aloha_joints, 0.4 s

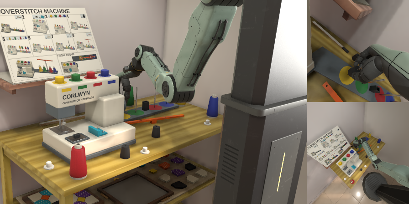R joints 15 25 81 13 -72 -23, 723 -114 104, -1 -2 -100, 99 13 -1, 21, tips 20 33 149, 31 74 150, 7 74 150, -13 51 67. Torso joints 675. Base. Camera -598 759 615, 74 -60 -31, -61 -79 6
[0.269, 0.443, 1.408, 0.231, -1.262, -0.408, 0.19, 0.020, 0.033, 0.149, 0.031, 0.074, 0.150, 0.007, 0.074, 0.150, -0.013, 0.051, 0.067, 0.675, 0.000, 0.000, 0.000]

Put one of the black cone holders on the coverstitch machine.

[0.269, 0.428, 1.318, 0.241, -1.155, -0.435, 0.06, 0.020, 0.050, 0.145, 0.030, 0.067, 0.148, 0.007, 0.063, 0.145, -0.013, 0.051, 0.068, 0.675, 0.000, 0.000, 0.000]
